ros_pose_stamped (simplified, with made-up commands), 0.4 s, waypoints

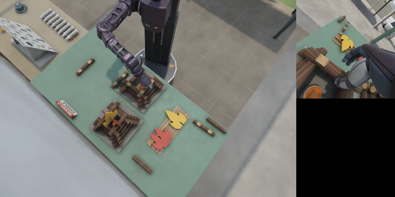R 526 118 171, 0 -1 -100, 36 93 -1, 41, tips 12 13 104, 20 66 105, 5 66 105, -8 34 53, -18 33 47. Base. Camera 939 285 1225, -29 -11 -95, -36 93 0
pose: {position: {x: 0.5260, y: 0.1179, z: 0.1707}, orientation: {x: -0.182, y: -0.983, z: 0.003, w: 0.001}}
gripper: {position: 0.0405}
thumb: {thumb_x: 0.0124, thumb_y: 0.0126, thumb_z: 0.1042}
index: {index_x: 0.0196, index_y: 0.0656, index_z: 0.1053}
middle: {middle_x: 0.0054, middle_y: 0.0658, middle_z: 0.1051}
ring: {ring_x: -0.0085, ring_y: 0.0337, ring_z: 0.0529}
little: {little_x: -0.0183, little_y: 0.0331, little_z: 0.0471}
base: {forward: 0.0000, left: 0.0000, turn_left: 0.000}

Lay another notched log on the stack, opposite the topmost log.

pose: {position: {x: 0.5210, y: 0.0214, z: 0.1862}, orientation: {x: -0.179, y: -0.984, z: 0.002, w: 0.001}}
gripper: {position: 0.0406}
thumb: {thumb_x: 0.0120, thumb_y: 0.0119, thumb_z: 0.1042}
index: {index_x: 0.0196, index_y: 0.0654, index_z: 0.1053}
middle: {middle_x: 0.0054, middle_y: 0.0666, middle_z: 0.1050}
ring: {ring_x: -0.0084, ring_y: 0.0337, ring_z: 0.0550}
little: {little_x: -0.0183, little_y: 0.0331, little_z: 0.0481}
base: {forward: 0.0000, left: 0.0001, turn_left: 0.000}
